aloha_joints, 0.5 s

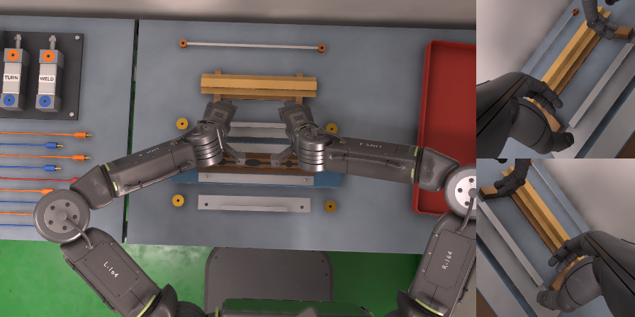R joints 110 22 -116 108 66 -57 81, 509 1 57, -6 -2 -100, 96 28 -6, 33, tips 13 17 105, 20 63 105, 5 62 105, -8 34 55, -18 33 49. L joints 112 48 -119 118 66 -53 63, 510 148 58, -6 2 -100, -96 28 6, 33, tips 12 -17 105, 19 -63 105, 5 -63 105, -8 -34 55, -18 -33 49. Torso joints 599. Base. Camera 300 108 1240, 11 1 -99, 3 -100 0
[1.947, 0.844, -2.084, 2.054, 1.149, -0.921, 1.098, 0.41, 0.012, -0.017, 0.105, 0.019, -0.063, 0.105, 0.005, -0.063, 0.105, -0.008, -0.034, 0.055, -0.018, -0.033, 0.049, 1.917, 0.376, -2.024, 1.891, 1.160, -0.992, 1.416, 0.41, 0.013, 0.017, 0.105, 0.020, 0.063, 0.105, 0.005, 0.062, 0.105, -0.008, 0.034, 0.055, -0.018, 0.033, 0.049, 0.599, 0.000, 0.000, 0.000]

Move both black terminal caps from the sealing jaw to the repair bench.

[2.111, 1.305, -2.122, 2.305, 1.296, -0.914, 0.623, 0.43, 0.012, -0.016, 0.105, 0.019, -0.063, 0.105, 0.005, -0.063, 0.105, -0.008, -0.033, 0.056, -0.018, -0.033, 0.049, 2.068, 0.755, -2.075, 2.300, 1.101, -0.932, 1.266, 0.43, 0.013, 0.016, 0.105, 0.020, 0.063, 0.105, 0.005, 0.063, 0.105, -0.008, 0.034, 0.055, -0.018, 0.033, 0.050, 0.599, 0.000, 0.000, 0.000]
